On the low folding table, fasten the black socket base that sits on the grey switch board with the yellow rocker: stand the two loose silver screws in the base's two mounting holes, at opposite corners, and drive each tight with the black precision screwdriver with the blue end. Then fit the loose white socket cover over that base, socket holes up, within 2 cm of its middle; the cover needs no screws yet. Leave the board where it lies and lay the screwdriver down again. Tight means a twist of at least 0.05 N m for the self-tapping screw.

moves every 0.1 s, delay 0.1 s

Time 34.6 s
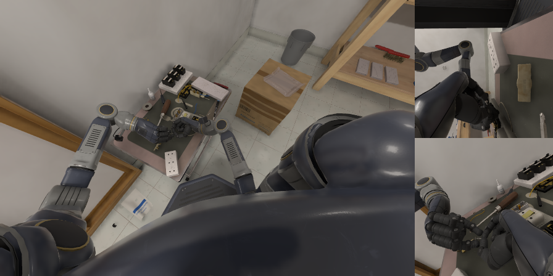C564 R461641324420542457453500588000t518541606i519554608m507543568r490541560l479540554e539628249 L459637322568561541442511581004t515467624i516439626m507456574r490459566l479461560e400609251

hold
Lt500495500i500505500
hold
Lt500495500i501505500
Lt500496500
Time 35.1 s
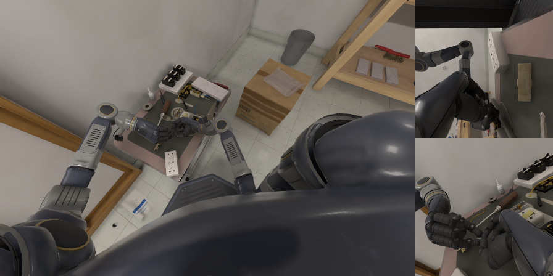C564 R461641324420542457453500588000t518541606i519554608m507543568r490541560l479540554e539628249 L459637322568561541442511581000t515463624i516443626m507456574r490459566l479461560e400609251

Lt500496500i500501499
Lt500496500
Lt500498499i500505499
Lt501496498i502509498m500500497r500500498l500500498
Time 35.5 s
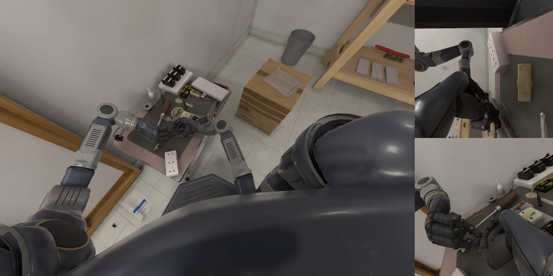C564 R461641324420542457453500588000t518541606i519554608m507543568r490541560l479540554e539628249 L459637322568561541442511581000t515459625i516443626m507456574r490459566l479461560e400609251

Ri500498499 Lr500500497
Lt500495498m500500497r500500497l500500497
Lm500500497r500500497
Li500507498m500500497r500500497l501500498
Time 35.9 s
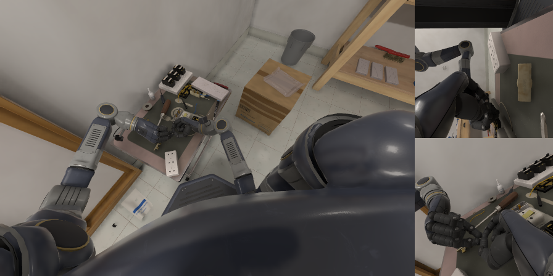C564 R461641324420542457453500588000t518542606i519554608m507543568r490541560l479540554e539628249 L459637322568561541442511581000t515459624i517445626m507456570r490460563l479461557e400609251

Lt501495499m500500497r500500497l501499498
Ri500499499l500500501 Lm500500497r500499498l500499498
Rt500497500i500502499m500500502r500500502l500500502 Li501506498r500499498
Rt500493501i499506500r500498504l500500503 Li501505498
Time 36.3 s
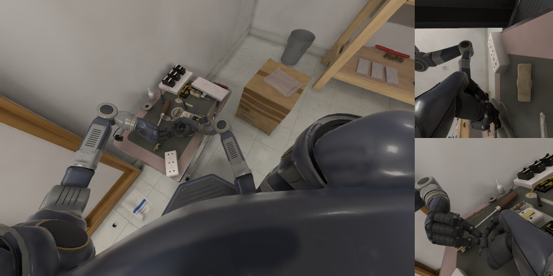C564 R461641324420542457453500588000t518541606i519554607m507543568r490541561l479540555e539628249 L459637322568561541442511581000t515460624i516446626m507456567r490459560l479460554e400609251

Rt500492501i499507500m500500502l500500503 Lt501496499
Rt500493501i499505501m500500502r500499503 Lm500500501r500500501
Rt500495501m500500502r500500502
Rt500498500m500500502l500499501 Li500504499
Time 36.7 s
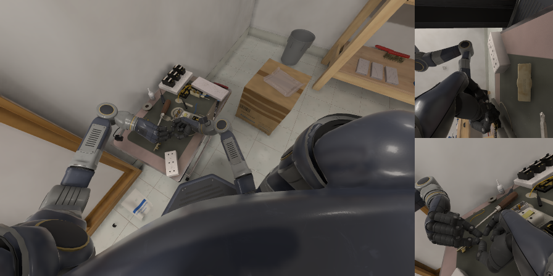C564 R461641323420542457453500588005t518532607i518561608m507543571r490540565l478540558e539628249 L459637322568561541442511581000t515460624i516446625m507456567r490459560l478460554e400609251

Rm500500502
Rt500501500m500500502
Rm499500502l501500501
hold
R502499500
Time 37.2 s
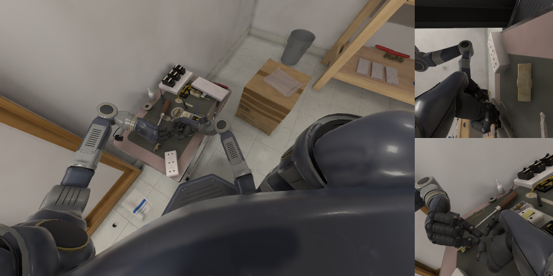C564 R461641324420542457453500588004t518533607i518561608m506543574r490540566l479539560e539628249 L459637322568561541442511581000t515460624i516446626m507456567r490459560l478460554e400609251

R504498501 L499499498
R509495504 L498498498497497500500
R516489508 L498497497492491501500
R520483513503498497500 L499495497486484504500e497502487
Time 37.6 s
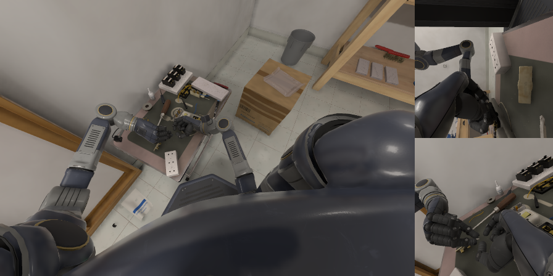C564 R465638326420542457453500588004t518533607i518561608m506543574r490540566l479539560e541629251 L458637322565564541437515576000t515460624i516446626m507456567r490459560l478460554e400610249

R522479519508494491500 L500493498479476506500e496502484
R521480522515490485500e565495564 L502492500475471506500e498502485
R515483525521486479500e548485572 L505493502473469506500e498501490
R509484527525483476500e532476576 L507495506472468506500e497498498
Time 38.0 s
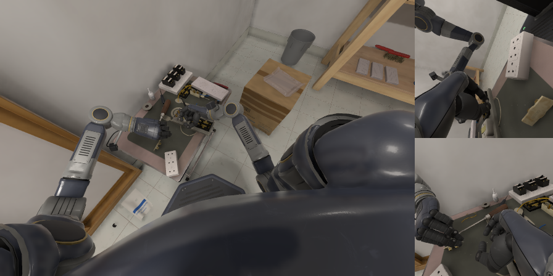C564 R474631335439567459440494580004t518533607i518561608m506543574r490540566l479539560e564627276 L457635322541583536411528536000t515460624i516446626m507456567r490459560l478460554e398610243

R508485528528482474500e524468573 L510498510472468506500e496495506
R510486528529482474500 L512499512472468506500e495491514
R511488527529481473500 L512499512472468507500
R509491526530480476500 L512500513472468506500
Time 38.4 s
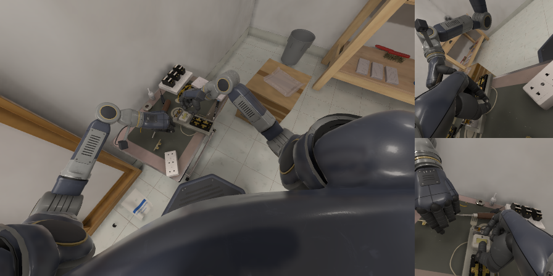C564 R480627349482597484417494555004t518533607i518561608m506543574r490540566l479539560e571611306 L461635326520597511405522479000t515460624i516446626m507456567r490459560l478460554e396606249

R504496523530477485500 L512500514473467505500t502495498i501506498
R500502519530474493500 L511500513477465503500t502494498i501507498
R498506517530472499500e512499494 L511500511485463498500m500500499r500500499
R497508516530470503500e514502490 L511500510492461493500
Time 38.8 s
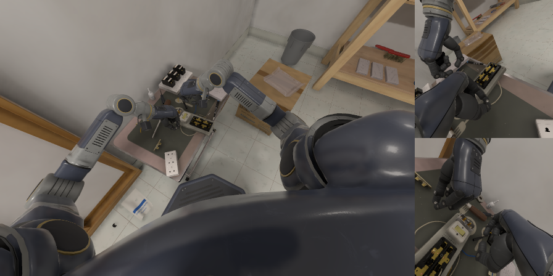C564 R481627360494596526402490516004t518533607i518561608m506543574r490540566l479539560e574605310 L466635331518598487429504429000t516460624i516446626m507456567r490459560l478460554e397604256

R496509516529470504500 L511500509496460491500t500495499l500500499
R496509516528471503500 L511500509498460490500
R498508516527472503500 L510500508499462491500
R498508516525473503500 L510500508499464492500
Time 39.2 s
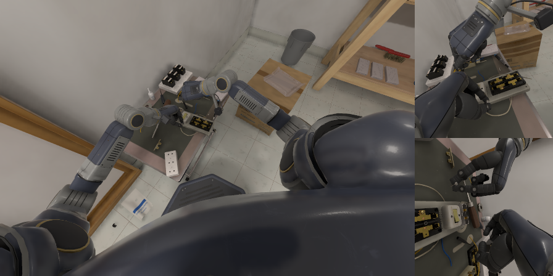C564 R478630368471578556406488467004t518533607i518561608m506543574r490540566l479539560e578606307 L471635336536593499482506402000t515460625i516447626m507456566r490459559l478460553e406615249

R498511515523476502500 L511500508499462491500e537524491
R498513513521479502500 L513501508499458491500e540521496
R499512507513486501500 L513502508499459491500e537514504
R500509502505495500500 L511504507499464492500e528507511
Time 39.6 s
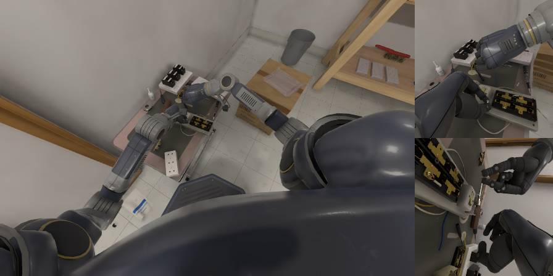C564 R477635374451560563421499439004t518533607i518561608m506543574r490540566l479539560e575608306 L477635340543588522541503409000t515460625i516447626m507456566r490459559l478460553e422623247

R500505500502499500500 L507509504499475495500
L503513502499488498500t501495498i501505498
L501513500500496499500l501500501
L500509499m500500501
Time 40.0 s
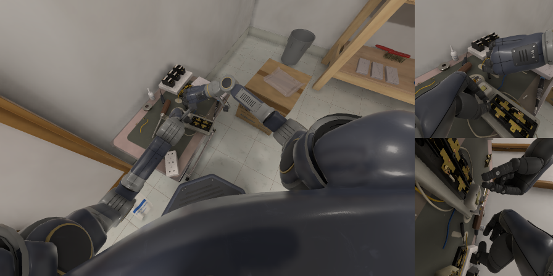C564 R477636374450559564421500438004t518533607i518561608m506543574r490540566l479539560e575609306 L479641342541586531562499421000t515460624i516446626m507456567r490459559l479460554e427625248

L500505499r500500501
hold
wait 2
L499500499
L499501499500500499500
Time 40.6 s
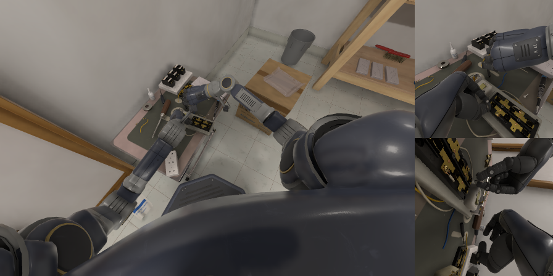C564 R477636374450559564421500438004t518533607i518561608m506543574r490540566l479539560e575609306 L479641342541586531561499421000t516460624i516446626m507456567r490459560l479460554e428625247

L499503499501500498500
L499504499502500498500
L500504499
L500504499
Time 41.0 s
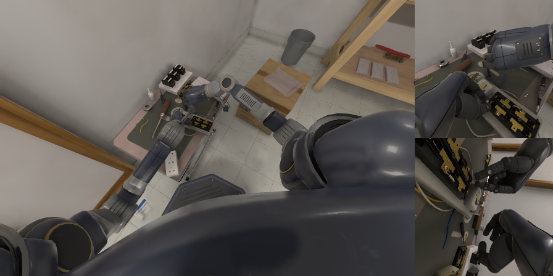C564 R477636374450559564421500438004t518533607i518561608m506543574r490540566l479539560e575609306 L478643342543584532561499421000t516460624i516446626m507456567r490459560l479460554e429626243

L500503499
L500502499
hold
hold
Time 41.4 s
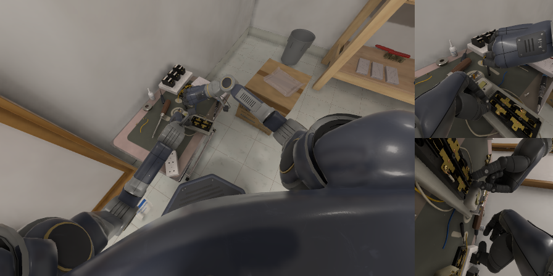C564 R477636374450559564421500438004t518533607i518561608m506543574r490540566l479539560e575609306 L478644342543584533561499421000t516460624i516446626m507456567r490459560l479460554e429627243

hold
Lt500498499i500502499
Lt499500500i500501500
Lt500502500i500499500
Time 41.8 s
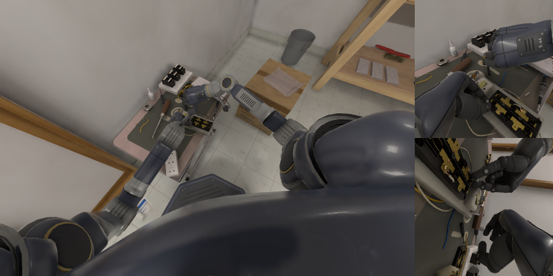C564 R477636374450559564421500438004t518533607i518561608m506543574r490540566l479539560e575609306 L478644342543584532561499421000t516460624i516446626m507456567r490459560l479460554e429627243

Lt500503500i500498500
Lt501504500i500496500
Lt500505500i499495500m500500502r500500502l500500501
Lm500501503r500501503l500501502
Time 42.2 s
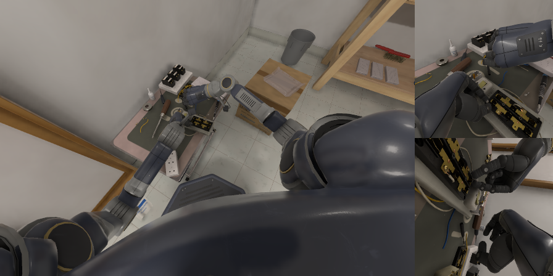C564 R477636374450559564421500438004t518533607i518561608m506543574r490540566l479539560e575609306 L478644342543584532561499421000t516464624i516443626m507456568r490459560l479460554e429627243

Lt499502500m500500505r500501504l500502503
Lm500501503l500501503
Li500498500m500500502r500500502
Lm499500502r500500502l500500502
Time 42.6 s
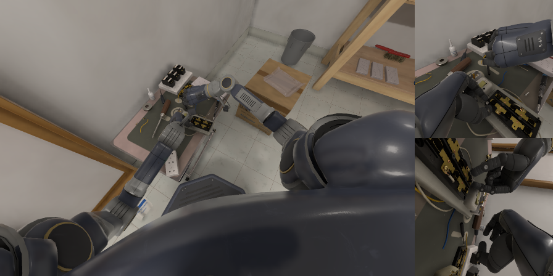C564 R477636374450559564421500438004t518533607i518561608m506543574r490540566l479539560e575609306 L479644342543584532561499421003t515467624i516441625m507457573r491460565l479461558e429627243

Li500497500
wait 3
Li499498501
R501498499 L499498500
R504496497 L499495500
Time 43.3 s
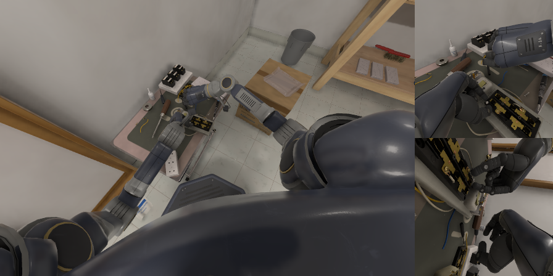C564 R477636374450559564421500438004t518533607i518561608m506543574r490540566l479539560e575609306 L478644342543584532561499421004t515467624i516439626m506457574r491460566l479461559e429627243

R510494495498503500500 L498490497
R515492493494509501500 L497486493i500501500
R517493492488517502500 L492481487500502501500e498500494
R518497491482527503500 L484477480499506503500
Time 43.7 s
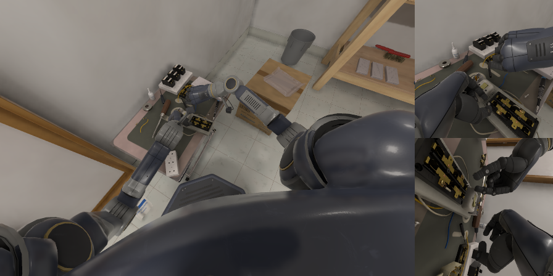C564 R483634372458564564414493450004t518533607i518561608m506543574r490540566l479539560e580610301 L476638339543584532561499420004t515467624i515439626m506457574r491460566l479461559e429627242

R519500491478533504500 L475477474498513508500
R519499492476536505500 L468479471498523514500
R519500493475536504500 L464480470497530519500e480495488
R520500493475537504500 L462480469496533521500e461488498
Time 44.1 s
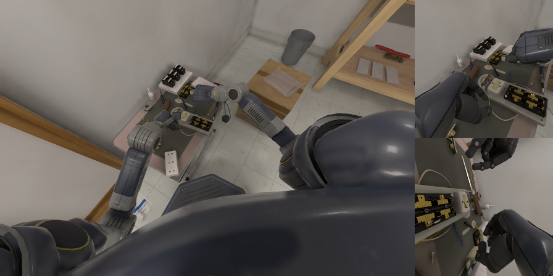C564 R492635368485584552402479505004t518533607i518561608m506543574r490540566l479539560e579616291 L463629327534593517533506406004t515467624i516439626m506457574r491460566l479461559e426627233

R521501494475538504500 L461481469496533521500e452482500
R521501494475537504500 L462481468496533520500e450477499
R518504495478533504500 L467483471497530518500e455476498
R513510497482528503500 L474486477497524515500e465479498
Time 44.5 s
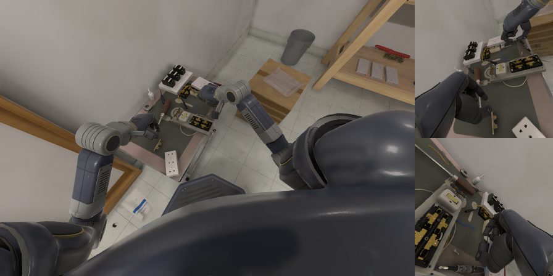C564 R502636364500597523422485561004t518533607i518561608m506543574r490540566l479539560e573621287 L446621313509600503484504401004t515467624i516439626m506457574r491460566l479461559e407618232

R508516498485522502500 L483491485498515510500e478485499
R503521500488517502500 L492496494499506504500
R501521501491513501500
R500516501493509501500
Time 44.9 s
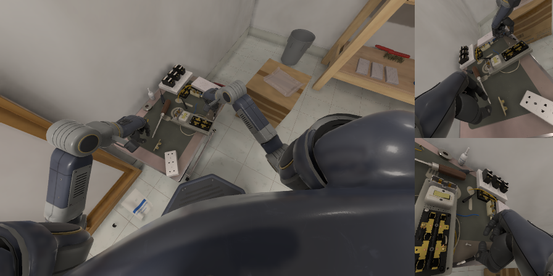C564 R504645364501600504443497582004t518533607i518561608m506543574r490540566l479539560e569622288 L441619309500600500471500404004t515467624i516439626m506457574r491460566l479461559e402614231

R500509500496506501500
hold
hold
hold
R501506499500499500500
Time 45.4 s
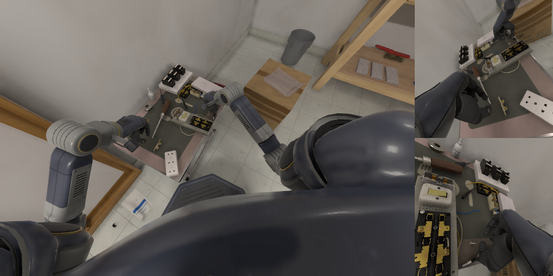C564 R504647364500600500447500585004t518533607i518561608m506543574r490540566l479539560e568622288 L441619309500600500471500404004t515467624i516439626m506457574r491460566l479461559e402614232

R501512499
R501515499500499500500
R501514499
R501511499500499500500
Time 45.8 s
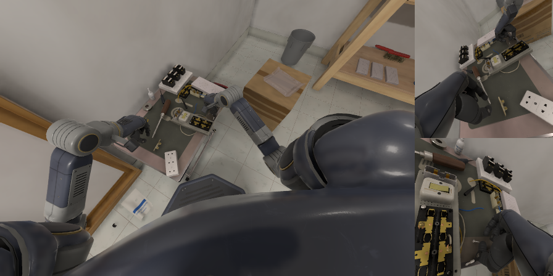C564 R504652364500600500446500584004t518533607i518561608m506543574r490540566l479539560e567624285 L441619309500600500471500404004t515467624i516439626m506457574r491460566l479461559e402614232

R500507500
R500503500
hold
hold
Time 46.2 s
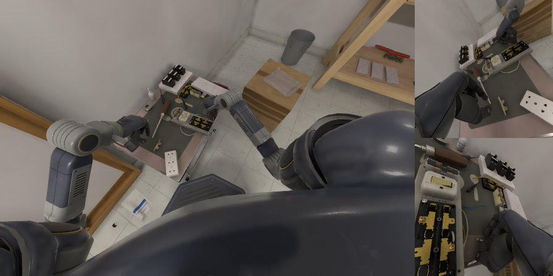C564 R504655364500600500445500584005t518533607i518561608m506543574r490540566l479539560e567624284 L441619309500600500471500404004t515467624i516439626m506457574r491460566l479461559e402614232

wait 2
Rt500505500i501495500
hold
Ri501495500
Ri500495500
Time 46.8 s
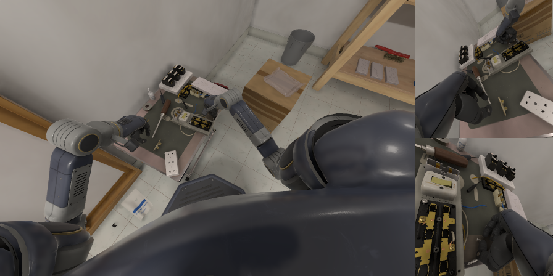C564 R504655364500600500445500584000t518536607i519557608m506543574r490540566l479539560e567624284 L441619309500600500471500404004t515467624i516439626m506457574r491460566l479461559e402614232

Ri500495500
Rt499501500i500495500
Rt499502500
Rt500504500
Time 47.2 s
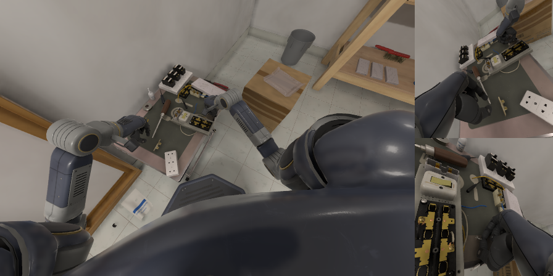C564 R504655364500600500445500584000t517538607i519552608m506543574r490540566l479539560e567624284 L441619309500600500471500404004t515467624i516439626m506457574r491460566l479461559e402614232

Rt500505500
Rt500501499i500499499
Rt501502497i501496497m500501498r500501498l500500498
Rt501503497i501495497m501500497r500500497
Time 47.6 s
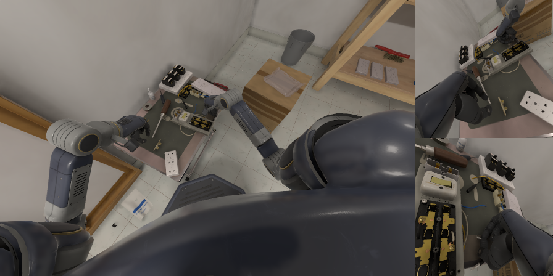C564 R504655364500600500445500584000t517539606i519552608m506543573r490540565l479539559e567624284 L441619309500600500471500404004t515467624i516439626m506457574r491460566l479461559e402614232

Rm500500497r500500497l501500497
R501500499m500500497r500500497 L503501501501504498500
R501498499m500500497r500500497l501500498 L506502504502509495500
R500494499m500500497r500500497l500500498 L511505508504516491500
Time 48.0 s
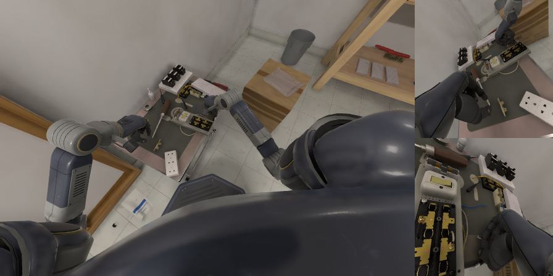C564 R505655363500600500445500584000t517539606i519552608m506543569r490540562l479539556e567624284 L443620310504600501465502406004t515467624i516439626m506457574r491460566l479461559e402615231

R500490499t500503499i500497499m500500497r500501498l500500498 L516507512506524486500
R498486497499500503500t500502499i500498499m500501498l500501499 L519509515508529482500
R494481494496501507500r500502500 L520509516509530481500
R491477491493501511500m500500501 L519509516509528482500
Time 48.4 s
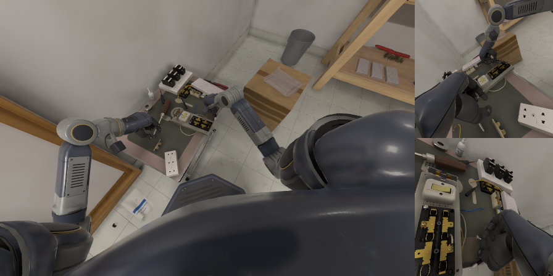C564 R503649362495600497446500584000t517539607i519551608m506544566r490541560l479540554e567623285 L452623317529595505434524429004t515467624i516439626m506457574r491460566l479461559e405617231

R488474488491501515500e503497504 L517510515508525484500
R483478483490501518500e500500498 L513511512506518488500
R477487477489501519500 L509514507503510494500
R471495472488502520500 L505514503501504498500
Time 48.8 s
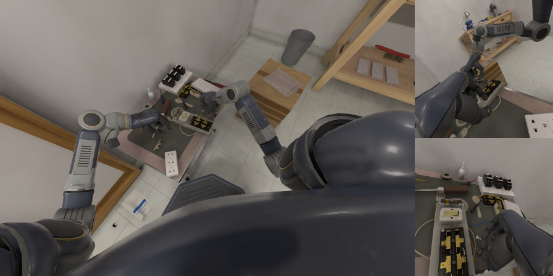C564 R494640354470594483448499585000t517539607i519551608m506544567r490542560l479540554e566624283 L458628322547589501423541452004t515467624i516439626m506457574r491460566l479461559e405616239

R467499468487502522500 L503511501
R465502466487502523500 L501506500
R464503465487502523500 L501502499
R463503465487502522500
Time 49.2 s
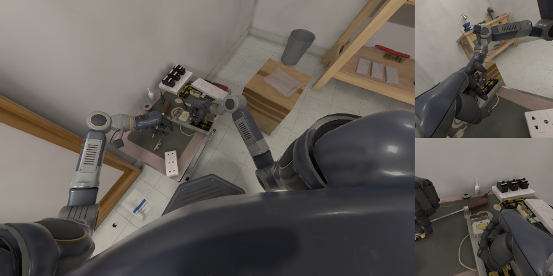C564 R478640339440573467451499587000t517539607i519551608m506544567r490542560l479540554e556629268 L459632322547588501422542453004t515467624i516439626m506457574r491460566l479461559e407617239

R463503465487501522500
R467503468488501520500 L500500500
R475503476491501516500
R485502485495501510500
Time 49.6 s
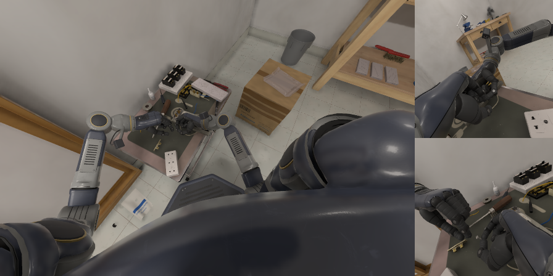C564 R463640325422546458453500588000t517539607i519551608m506544567r490542560l479540554e546629254 L459632323547588501422542453004t515467624i516439626m506457574r491460566l479461559e407617239

R494500493
R499499498499500501500
hold
hold
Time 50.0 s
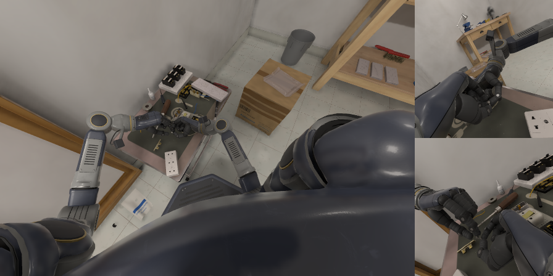C564 R461640324420542457453500588000t517539607i519551608m506544567r490542560l479540554e545629252 L459632323547588501422542453004t515467624i516439626m506457574r491460566l479461559e407617239

L501500499502499500500
L502501498505498501500
L503502498506497501500
L504502499506497501500
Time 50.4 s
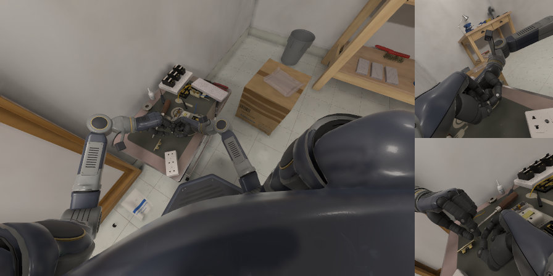C564 R461640324420542457453500588000t517539607i519551608m506544567r490542560l479540554e545629252 L459632322546588508423544453004t515467624i516439626m506457574r491460566l479461559e410619236

L503503500504498501500
L502504500
L501504500
L501503500
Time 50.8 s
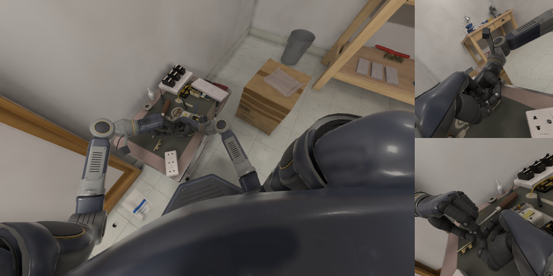C564 R461640324420542457453500588000t517539607i519551608m506544567r490542560l479540554e545629252 L460634323545588511424545453004t515467624i516439626m506457574r491460566l479461559e412621234

L501502500
L500501499
L500500499
hold
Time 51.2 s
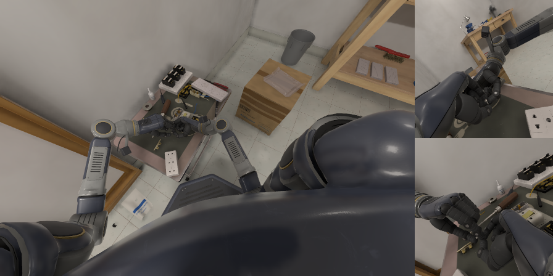C564 R461640324420542457453500588000t517539607i519551608m506544567r490542560l479540554e545629252 L460635323545588511424545453004t515467624i516439626m506457574r491460566l479461559e412621234

hold
Lt500496500i501507500
hold
Lt500496500i501508499
Rt501503499 Lt500496500i501507499
Lt500496500i501504499
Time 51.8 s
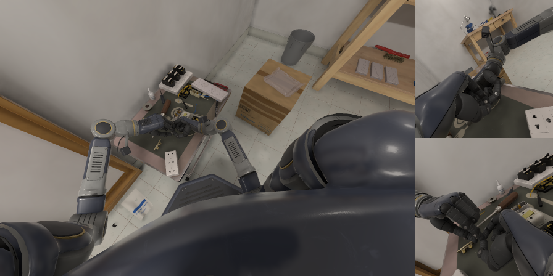C564 R461640324420542457453500588000t517538607i519551608m506544567r490542560l479540554e545629252 L460635323545588511424545453000t515463624i516444627m506457574r491460566l479461559e412621234

Lt500498500i500503499
Rt501503498i501497498 Lt500497499i501508498m500500499r499500499
Rt501504498 Lt500496498i501511497m501500497r500500497l501499498
Ri501496498m500500499r499500499l500500499 Lt501495498i502511497r500500497
